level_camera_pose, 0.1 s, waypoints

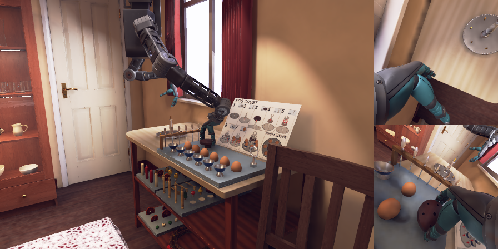R 109 379 1331, -1 100 -1, -53 0 85, 81, tips 15 -2 125, 24 95 126, 6 94 125, -10 40 62. L -158 233 1973, -70 71 6, -71 -70 0, 96, tips 15 12 123, 21 -106 124, 4 -106 125, -13 -107 122. Base. Camera 436, 0 21 98, 100 1 0
R527595583499600499447500585081t500500500i500500500m500500500r500500500 L460558743430571506429430500096t500500500i500500500m500500500r500500500 B500500500

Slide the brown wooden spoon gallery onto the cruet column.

R524574589499600500448500585067t500523501i499489501m500486499r500501495
